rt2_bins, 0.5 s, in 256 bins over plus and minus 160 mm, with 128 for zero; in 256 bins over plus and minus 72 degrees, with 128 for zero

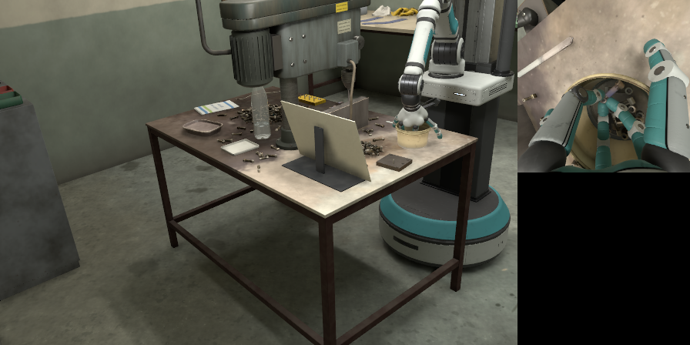R 463 125 27, -38 -18 -91, 90 16 -41, 6, tips 0 -11 146, 89 -29 145, 5 10 146, -7 9 146, -89 -29 145. Base. Camera 1956 1125 728, -54 -73 -42, -77 63 -9

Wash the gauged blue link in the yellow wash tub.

0 128 129 127 129 128 126 255 128 128 128 128 128 128 128 128 128 128 128 128 128 128 128 128 128 128
